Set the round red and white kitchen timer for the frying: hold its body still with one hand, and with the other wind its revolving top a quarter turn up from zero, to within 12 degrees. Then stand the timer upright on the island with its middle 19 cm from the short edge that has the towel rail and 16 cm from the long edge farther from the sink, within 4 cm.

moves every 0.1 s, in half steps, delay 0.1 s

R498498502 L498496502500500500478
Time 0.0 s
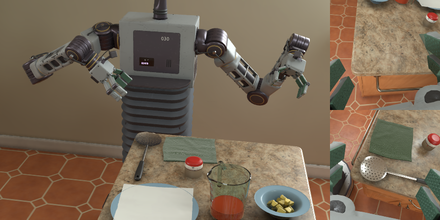C526 R465681671574567496491503400112e366688742 L622683690471557423409460505112e617728794

L491498487
L480502462
L466506433
L454508414
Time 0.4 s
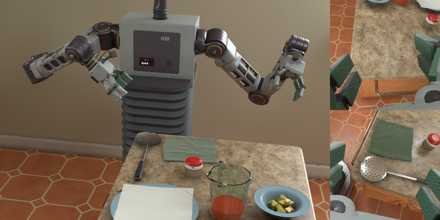C526 R465681671574567496491504400112e366688742 L620684684471557423409460505090e619727793

L444510408
L438510408
L432508413
L427506418
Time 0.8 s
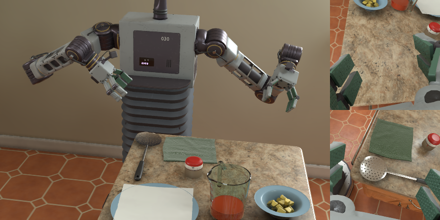C526 R465681670574568496491504400112e366688742 L608687664470557423409460505090e625721785

L419508422498500498500
L415508427499502494500
L414508435499506492500
L417508443499508490500
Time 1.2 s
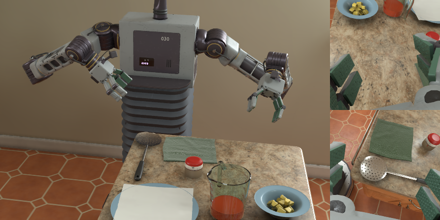C526 R465681670574568496491504400112e366688742 L591689646471558424408462506090e633711773

R498496504 L426506454499508490500
L446502470499508492500
L462500484499506494500
L469500489500504496500e511450475
